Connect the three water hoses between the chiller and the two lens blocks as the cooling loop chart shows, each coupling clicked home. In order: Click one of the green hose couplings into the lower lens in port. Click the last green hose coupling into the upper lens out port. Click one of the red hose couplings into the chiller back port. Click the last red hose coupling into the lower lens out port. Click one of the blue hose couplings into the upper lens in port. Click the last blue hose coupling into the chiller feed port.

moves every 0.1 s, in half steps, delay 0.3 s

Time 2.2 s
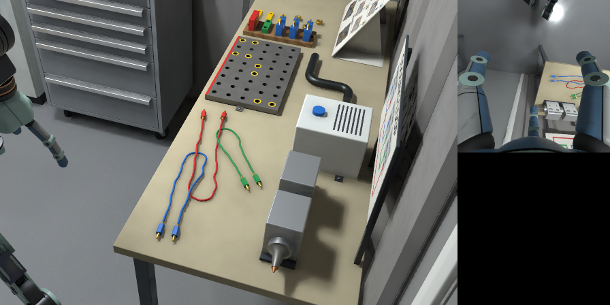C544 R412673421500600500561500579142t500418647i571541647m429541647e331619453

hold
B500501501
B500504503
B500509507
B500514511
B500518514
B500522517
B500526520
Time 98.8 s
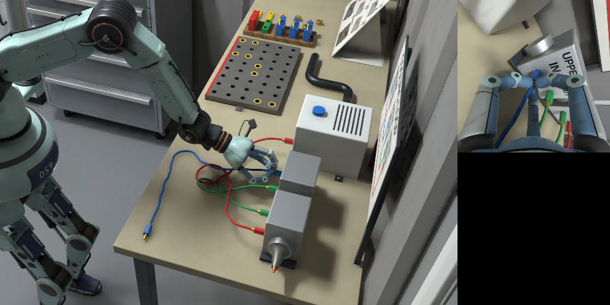C544 R545750490588540474494455411006t500490633i509505632m489505633e443652509

hold
R497502500t500507493i489494491m512494490
R499502499t500496497i501501497m500501496
Rt500488501i510506500m492506499
R497500500t500487502i511507501m490507500
R496496502t500490501
Rt500497499i504502501m496503501
R499500501
hold
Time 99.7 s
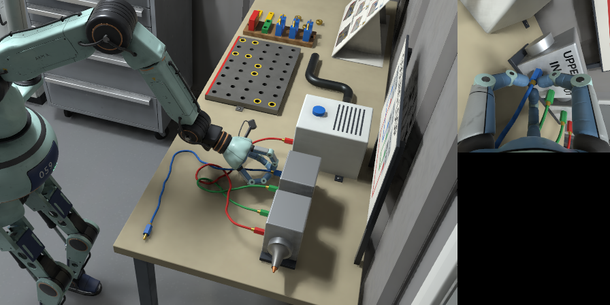C544 R545751490588541474495455411021t500480633i516509632m484509632e443652508

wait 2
R490488502
R479476502
R458464498501506501500
R439462492503512503500
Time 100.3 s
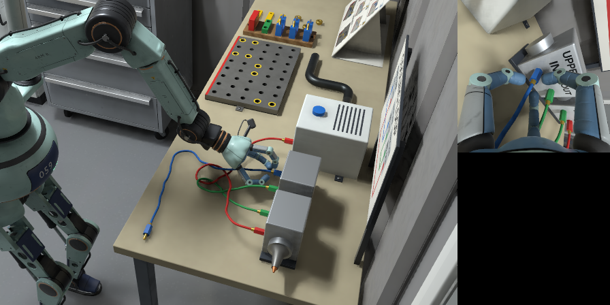C544 R544750490588541474495455411030t500477632i520511633m480512632e443651509

R422466481504524507500
R411476466506534508500
R408486457509544508500
R410494453509552508500
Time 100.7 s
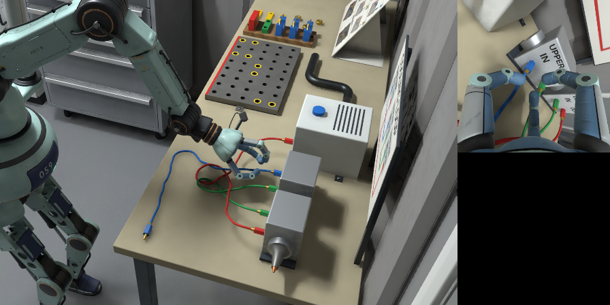C544 R534743489585542469490456411030t500477632i520511633m480512632e436639510

R412498453509556508500
R415498453509558508500
R417498454510562507500
R422498454511562505500
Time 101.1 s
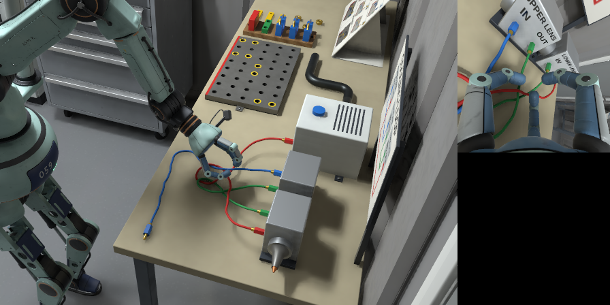C544 R514740479569549447463460416030t500477632i520511633m480512632e430631512

R422500454514560505500
R424500455514560505500
R425502457516560504500
R424508455517558505500
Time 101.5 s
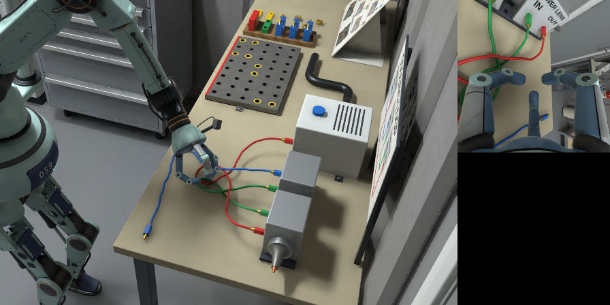C544 R497740470543556429436464433030t500477632i520511633m480512632e427629513

R425522457517554508500
R434536465514548508500
R451542476510534507500
R469540487507518507500
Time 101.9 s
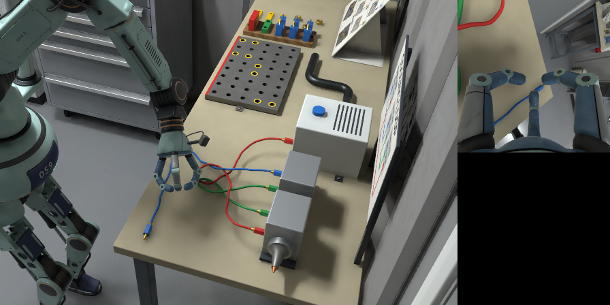C544 R479740460509565425413468462030t500477632i520511633m480512632e425627509

R481530493
R489520497
R494510500500502500500
R497504500
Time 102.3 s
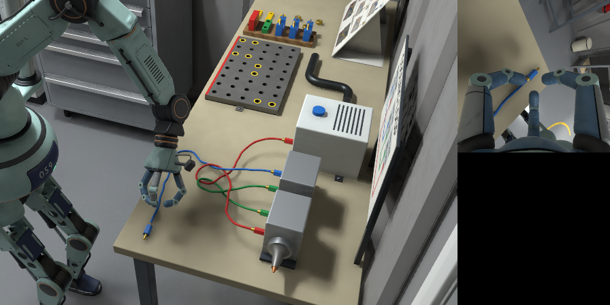C544 R468749454487571431408466481030t500477632i520511633m480512632e429631504

R500502500
hold
hold
hold
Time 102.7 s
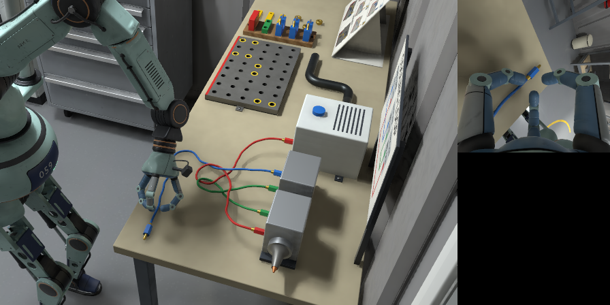C544 R466752454486571432408465483030t500477632i520511633m480512632e430633504

R494506492
R488512483
R485522475
R485528472
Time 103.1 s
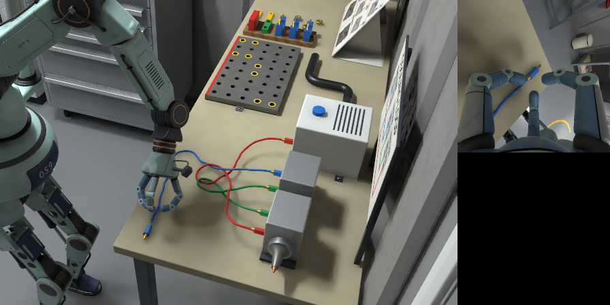C544 R466752454486571432408465483030t500477632i520511633m480512632e430633503

R488530475
R492528482
R497522489
R498516493t500505500i495497500m504497500
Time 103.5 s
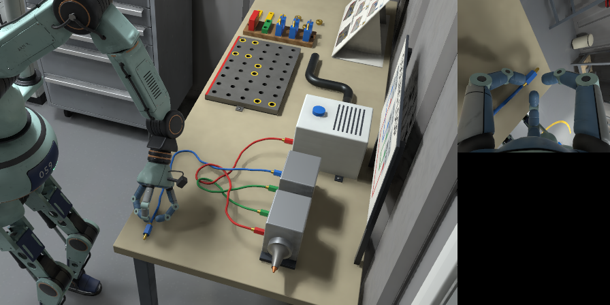C544 R463757449486572432408465483030t500477632i520511633m480512632e431635500

R498508496
R499504499t500505500m504497500
R500504500t500504500i495497500m504497500
Rt500503500i495497500m504498500
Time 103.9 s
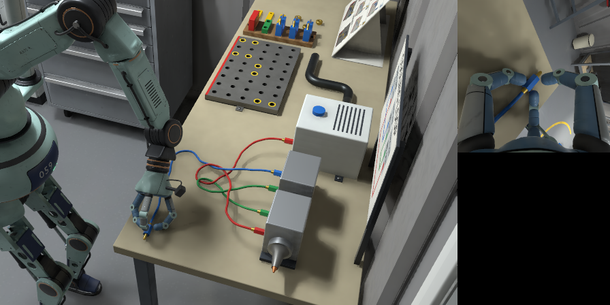C544 R462761446486571432408465483023t500481632i517509633m483510633e433638498

Rt500503500i495497500m504497500
R500504500t500498500i495497500m499499500
Ri495497500
Ri495497500
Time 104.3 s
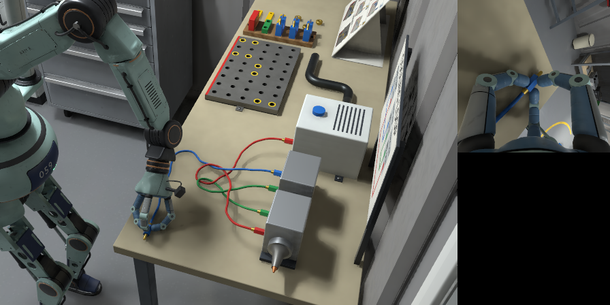C544 R462762446486572432408465483014t500484633i511506633m487509633e434639498

Rt500502499i498499498m502498499
Rt500505498i495497496m505496497
Rm506496497
Rt500504498
Rt500504498i495497497m506495496
hold
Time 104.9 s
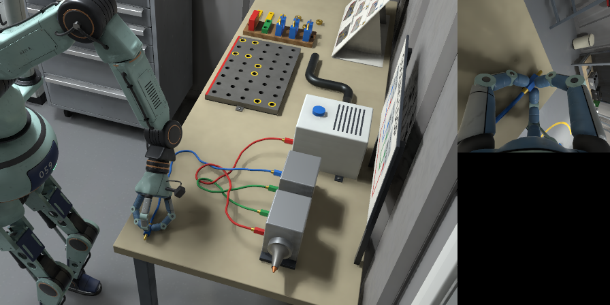C544 R462762446486572432408465483012t500484632i508504632m487509633e434639498

R500500500i496498498
R501490501
R503472503500498497500i498499499m505495496
R504446504500496494500i500500501
R504426507497492492500
R507416510488488492500
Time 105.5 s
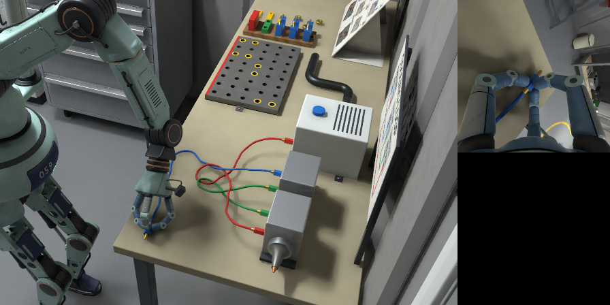C544 R462759447487572431408466482010t500483633i507504631m487509633e432636499

R510414512479486493500
R516416521474484492500
R523422531474480492500i499500500m505495495
R535436544479474493500t500505497m506494495
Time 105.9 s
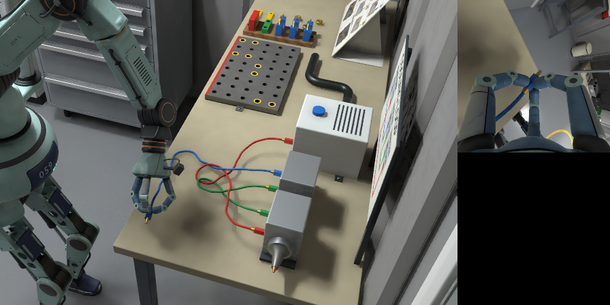C544 R464742449497566425408470477011t500484633i507504632m487509633e423625503

R548452560483468495500
R557472571491466497500t500504497m505495496
R560490576496466502500
R563498579497464503500t500505497m505494495
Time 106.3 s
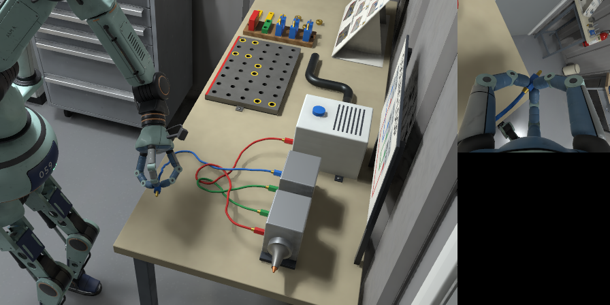C544 R471728456513555417411470466011t500484633i507504632m487509633e418620509

R564500580500462503500t500504497
R566500579500462503500
R564500578499464501500
R564502580499464501500t500505496m506494494
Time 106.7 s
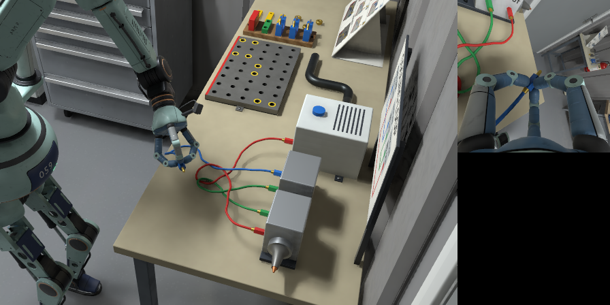C544 R487725475536552423425468443011t500484633i507504632m487509633e417619517

R564500580500464503500m506493494
R564500578500464503500
R564502578500466503500t500505497
R564504578500468503500
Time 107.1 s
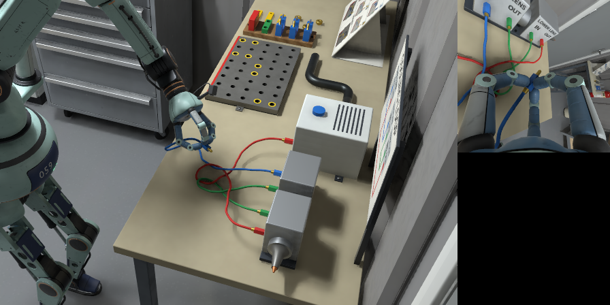C544 R500726490552552433441466427011t500484632i507504632m487509633e418621521

R564508578499468504500
R567512577499468504500
R567514577502470504500
R564514578502472504500
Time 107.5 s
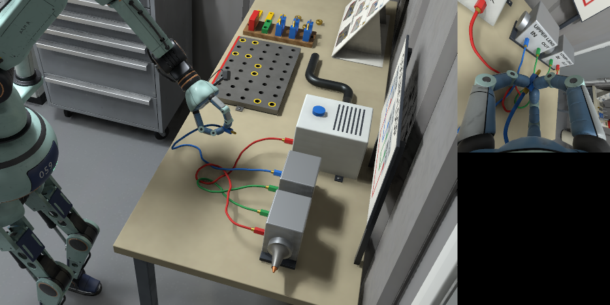C544 R516727510567554449464463414011t500484632i507504632m487509633e422625527

R564516578500472506500
R566518576500474506500
R567520575502476507500
R570528572503478508500
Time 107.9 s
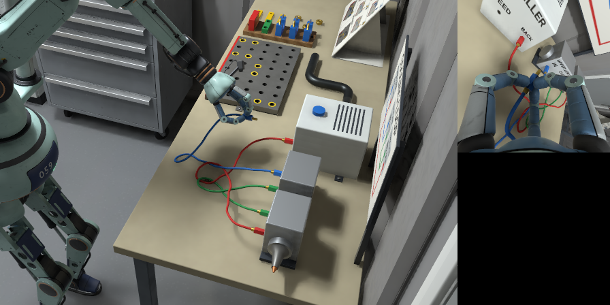C544 R530730527574556463484462409011t500484632i507504632m487509633e428631531

R570536563503480508500
R562552539500486506500
R554562516499492504500
R545556499
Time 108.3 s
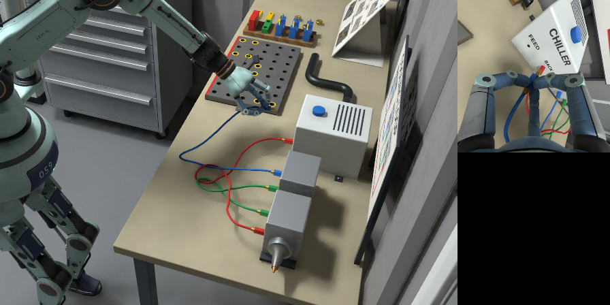C544 R545736543575562475501462407011t500484632i507504632m487509633e435642536

R534540491500498500500
R524524489
R518510492t500504498i499500500m504495496
R511502497
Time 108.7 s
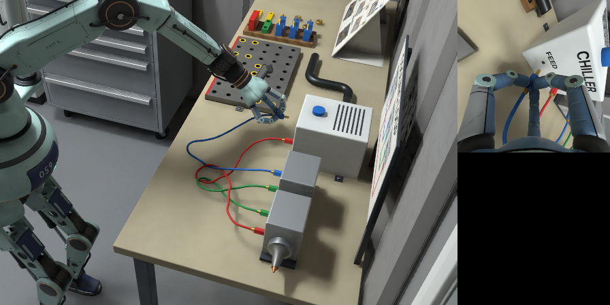C544 R555748545574563478505461408011t500484632i507504632m487509633e442655537

R506500497
hold
hold
hold
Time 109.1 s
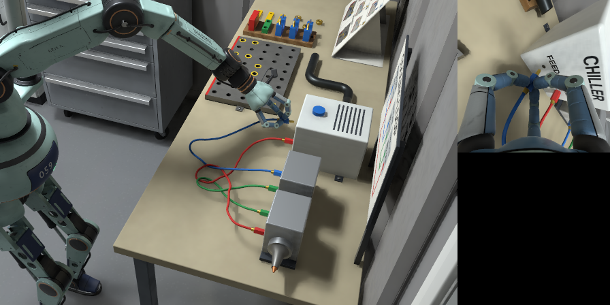C544 R557749544574563478505461408011t500484632i507504632m487509633e444658537

R507500498501506501500
R513502495502512504500
R514502497500514506500
R513500498502514504500
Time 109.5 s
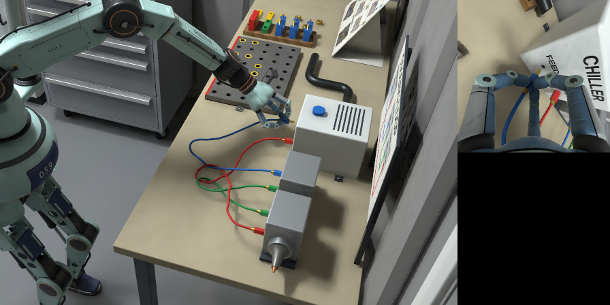C544 R558749543574563478505461408011t500484632i507504632m487509633e444658537

R510502498
R508500497
R508500497
R508500497
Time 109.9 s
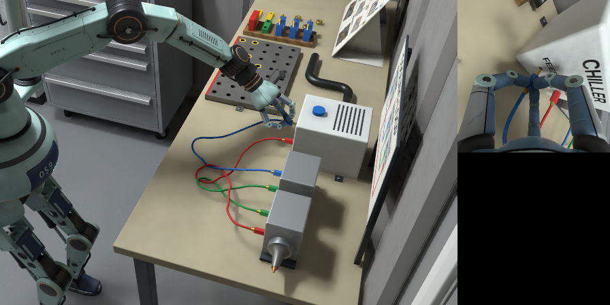C544 R561750543570566471497463407011t500484632i507504632m487509633e445664538

R506500497497502492500
R503500497494502483500
R500500500492500476500
R499500501494500475500t500502499i499499499m503496498
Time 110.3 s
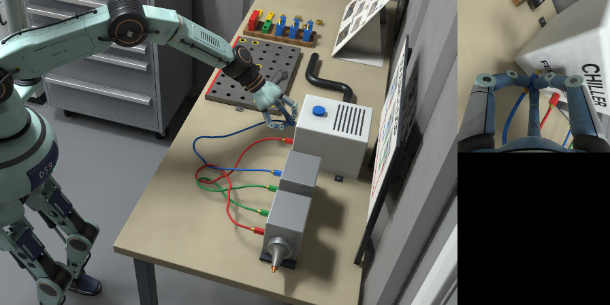C544 R562750542571564470496462408011t500484632i507504632m487509633e446665538

R500500503495500482500t500503499
hold
Rt500503498m504496497
hold
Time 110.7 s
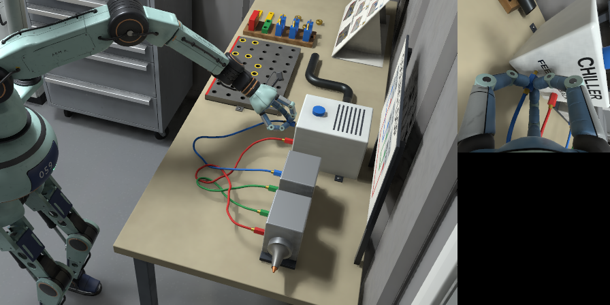C544 R562749542580551467489459410010t500483633i506504631m487509633e446666540

hold
Rm503496497
Rt500504497i499499498m505495496
Rt500506496i496498497m507493494
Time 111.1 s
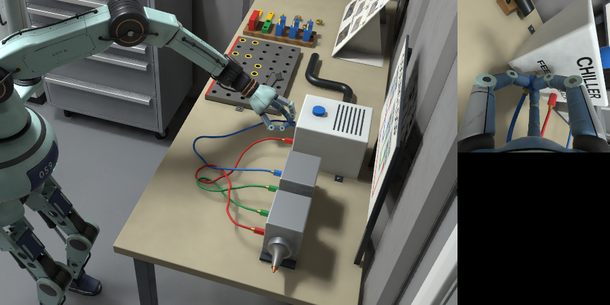C544 R562749542580550467489459410010t500483633i506503631m487509633e446666540

R503498500i495498496m508492493
R507498498t500507495i496498497m509491493
R508498497t500509494i495497496m511490491
R511500497t500510494i494496496m513490490
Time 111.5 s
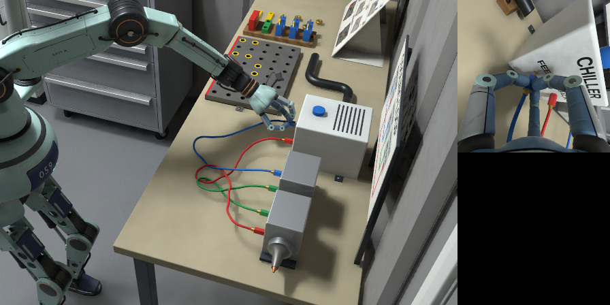C544 R563749542580550467489458410009t500484633i505503630m487509633e446666540

R513498495t500511493i492495494m514489488
R513498495t500513491i491495493m516488486
Rt500514491i490494493m518487485
Rt500514490m519488484
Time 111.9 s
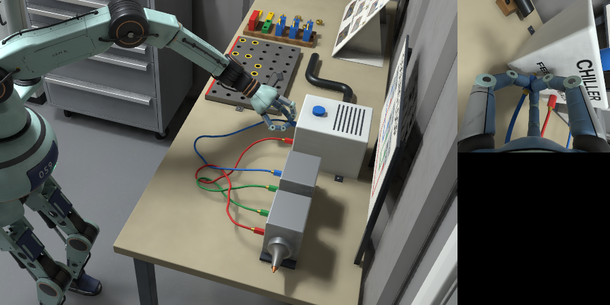C544 R563749542580550467489458410009t500484632i504502629m486509633e446667540

Ri491495494
hold
hold
Rt500510493i494497496m513491490
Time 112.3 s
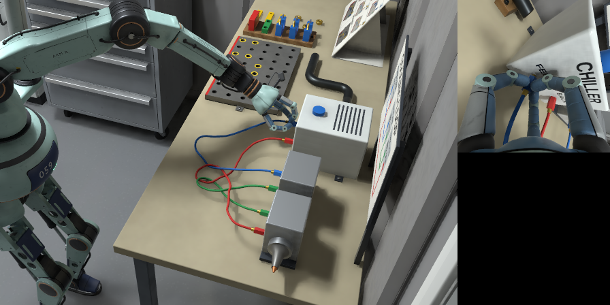C544 R564749541580550467489458410008t500483633i503502628m486508633e446668540

R501498499t500502499i498499499m503498498
Rt500498500i501501500m499501500
R500500500t500496500i503502500m497502500
R494504500498496496500t500496500i504502501m496502500
R486508503496492493500t500498500
R483510506494490492500i502501500
R483510506494490492500t500507500i500500504m505497499
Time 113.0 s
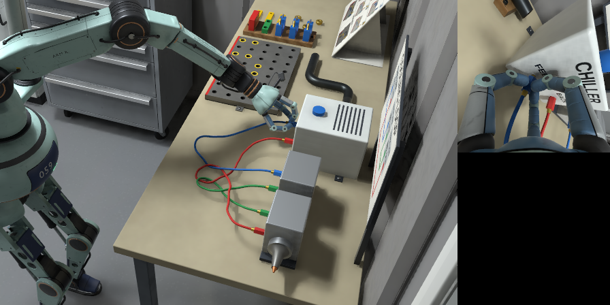C544 R564749541580550467489458410013t500481633i504503628m484510634e446667539

R485510505496492493500
R486510506497492492500t500506499i503502503m505497499
R492508503t500505500m505497500
Rt500505500m504497500
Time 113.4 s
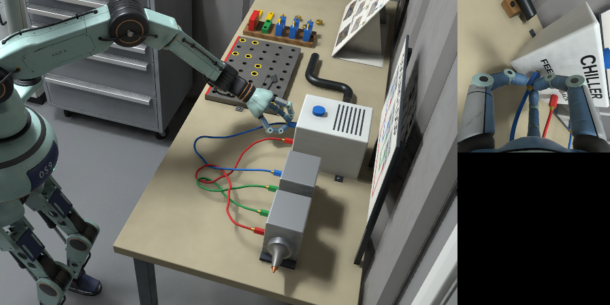C544 R561751542585544471493456411015t500481633i507504630m483510633e446666539

R501502499t500505500m504496500
Rt500505500m500499500
R503500500t500501499i499499499m501498499
Rt500504497i494496496m505496496
